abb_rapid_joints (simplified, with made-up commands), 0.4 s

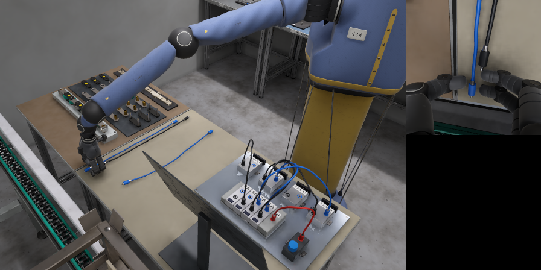R joints 76 56 -127 29 -51 28 16, 694 -1027 6, 1 -15 -99, 45 88 -13, 22, tips 0 -23 158, 15 22 160, -15 22 160. Torso joints 871. Base. Camera 1529 -246 1087, -73 -23 -65, -31 95 2
MoveAbsJ [76.2,55.6,-127.4,28.6,-51.0,27.7,16.5], v10, fine, tool0;
g_MoveTo 22.5;
Set_thumb [0.0,-23.2,158.3];
Set_index [15.2,21.6,159.6];
Set_middle [-15.2,21.9,159.6];
Set_torso [870.9];
Set_base [0.0,0.0,0.0];

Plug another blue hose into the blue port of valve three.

g_MoveTo 9.6;
Set_thumb [0.0,-15.9,158.3];
Set_index [15.2,15.1,159.7];
Set_middle [-15.2,15.3,159.6];
